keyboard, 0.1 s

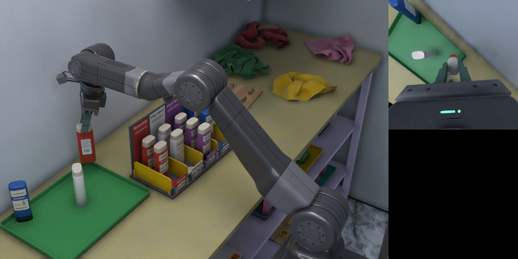R -321 1015 1450, -25 97 -5, -20 0 98, 26. Base. Camera 1212, 0 58 82, 100 0 0

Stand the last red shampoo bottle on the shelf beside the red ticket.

> d5 r11 s4 e4 x4
